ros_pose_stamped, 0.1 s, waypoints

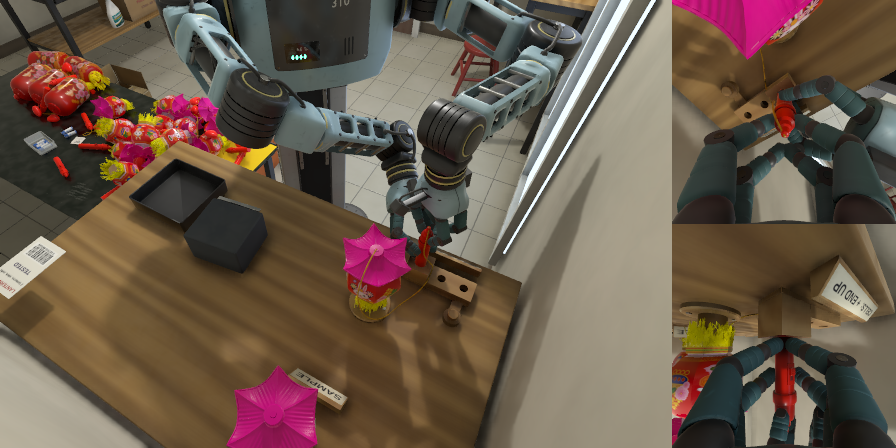R 488 94 874, 89 -3 -45, 4 100 0, 1, tips 19 -8 130, 19 9 130, -19 15 131, -19 -14 130. L 493 112 930, 2 11 -99, -98 -19 -4, 13, tips 19 15 129, 19 -14 130, -19 -4 131, -19 5 131. Base. Camera 849 -162 1465, -61 15 -78, 26 97 -1
right_pose: {position: {x: 0.4884, y: 0.0941, z: 0.8737}, orientation: {x: 0.016, y: 0.850, z: -0.009, w: 0.526}}
right_gripper: {position: 0.0014}
right_thumb: {thumb_x: 0.0188, thumb_y: -0.0082, thumb_z: 0.1305}
right_index: {index_x: 0.0186, index_y: 0.0094, index_z: 0.1303}
right_middle: {middle_x: -0.0186, middle_y: 0.0152, middle_z: 0.1305}
right_ring: {ring_x: -0.0186, ring_y: -0.0142, ring_z: 0.1298}
left_pose: {position: {x: 0.4932, y: 0.1122, z: 0.9303}, orientation: {x: -0.771, y: 0.634, z: 0.028, w: 0.047}}
left_gripper: {position: 0.0134}
left_thumb: {thumb_x: 0.0188, thumb_y: 0.0154, thumb_z: 0.1291}
left_index: {index_x: 0.0186, index_y: -0.0142, index_z: 0.1296}
left_middle: {middle_x: -0.0186, middle_y: -0.0038, middle_z: 0.1308}
left_ring: {ring_x: -0.0186, ring_y: 0.0050, ring_z: 0.1306}
base: {forward: 0.0000, left: 0.0000, turn_left: 0.000}

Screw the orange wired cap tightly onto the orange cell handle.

right_pose: {position: {x: 0.4894, y: 0.0956, z: 0.8738}, orientation: {x: 0.010, y: 0.848, z: -0.006, w: 0.530}}
right_gripper: {position: 0.0000}
right_thumb: {thumb_x: 0.0186, thumb_y: 0.0246, thumb_z: 0.1057}
right_index: {index_x: 0.0186, index_y: -0.0338, index_z: 0.0902}
right_middle: {middle_x: -0.0186, middle_y: -0.0306, middle_z: 0.0915}
right_ring: {ring_x: -0.0186, ring_y: 0.0288, ring_z: 0.0939}
left_pose: {position: {x: 0.5032, y: 0.1127, z: 0.9272}, orientation: {x: -0.557, y: 0.828, z: 0.018, w: 0.053}}
left_gripper: {position: 0.0000}
left_thumb: {thumb_x: 0.0186, thumb_y: -0.0139, thumb_z: 0.1127}
left_index: {index_x: 0.0186, index_y: 0.0306, index_z: 0.0895}
left_middle: {middle_x: -0.0186, middle_y: 0.0402, middle_z: 0.0855}
left_ring: {ring_x: -0.0186, ring_y: -0.0388, ring_z: 0.0864}
base: {forward: 0.0000, left: 0.0002, turn_left: 0.000}
